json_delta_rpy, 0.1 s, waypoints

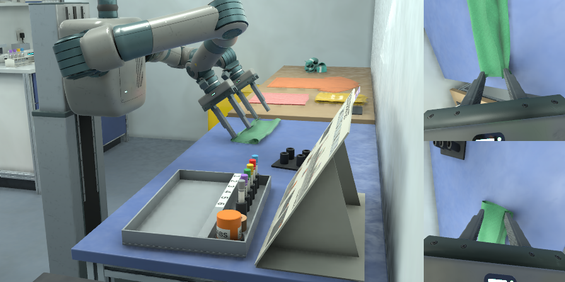R 445 156 42, 57 -3 -82, -82 5 -58, 52. L 463 448 42, 57 -4 -82, -82 5 -57, 47. Base. Camera 816 -1477 472, -27 92 -27, 96 27 -1

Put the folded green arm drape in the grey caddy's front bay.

{"right": {"position": {"x": -27.9, "y": 1.6, "z": 13.3}, "rotation": {"roll": 0.3, "pitch": 8.8, "yaw": -0.5}}, "left": {"position": {"x": -28.3, "y": 1.4, "z": 13.4}, "rotation": {"roll": 0.7, "pitch": 9.1, "yaw": 0.1}, "grip": 0.40}, "base": {"forward": -0.3, "left": -0.2, "turn_left": 0.0}}
